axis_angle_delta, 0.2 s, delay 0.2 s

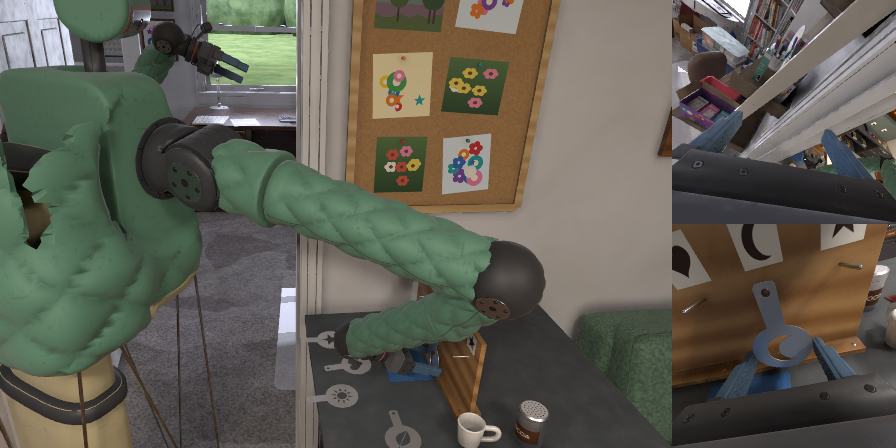R 397 -618 887, 55 -76 -34, -81 -58 0, 77. L 578 60 1490, 53 -74 -42, -65 -67 37, 110. Camera -594 -848 1663, 82 41 -40, 46 -89 3

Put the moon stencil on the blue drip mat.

right position: -1.5 3.6 0.5; rotation: 0.69 -0.32 -0.64 11.5; gripper: 7.1
left position: 0.0 0.0 0.0; rotation: -0.77 -0.64 -0.03 0.1
